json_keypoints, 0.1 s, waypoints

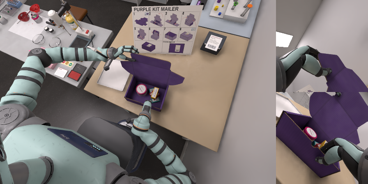R 355 -120 875, 24 3 -97, 96 12 24, 9, tips 13 28 105, 18 51 105, 3 47 106. L 522 16 1086, 16 -93 -34, -23 30 -93, 37, tips 16 -15 105, 17 -65 105, 3 -63 105. Base. Camera 223 -221 1623, 24 25 -94, 43 -89 -13
{"right": {"points": [325.9, -123.2, 991.7, 340.9, -121.4, 871.8, 368.5, -117.9, 878.7], "thumb": [13.2, 28.0, 104.7], "index": [17.7, 51.3, 105.2], "middle": [3.4, 47.1, 105.7]}, "left": {"points": [503.1, 127.4, 1127.3, 515.8, 24.9, 1060.0, 528.8, 7.7, 1112.5], "thumb": [16.3, -15.1, 104.6], "index": [16.7, -65.5, 105.4], "middle": [3.0, -63.5, 105.4]}, "base": [0.0, 0.0, 0.000]}

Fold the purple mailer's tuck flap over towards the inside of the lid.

{"right": {"points": [325.6, -122.5, 991.3, 344.8, -120.3, 872.5, 364.0, -117.7, 877.3], "thumb": [13.1, 35.7, 104.7], "index": [17.7, 43.9, 105.3], "middle": [3.3, 45.0, 105.0]}, "left": {"points": [426.6, 121.7, 1103.5, 480.3, 22.9, 1053.4, 456.8, 2.5, 1099.0], "thumb": [9.6, -15.0, 104.5], "index": [18.4, -62.1, 105.4]}, "base": [0.3, 0.0, 0.001]}
